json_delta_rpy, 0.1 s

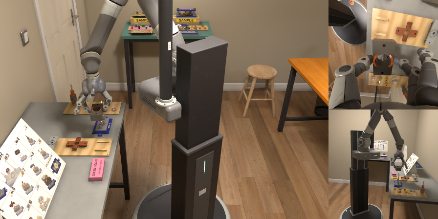R 296 327 1002, 1 1 -100, 51 86 1, 49, tips 0 -38 176, 30 98 175, 0 35 178, -30 100 174. Base. Camera -1010 834 1863, 69 -49 -54, -58 -82 -1

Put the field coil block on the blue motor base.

{"arm": {"position": {"x": 18.4, "y": -11.5, "z": 4.5}, "rotation": {"roll": 0.1, "pitch": -0.2, "yaw": -1.1}, "grip": 0.23}}
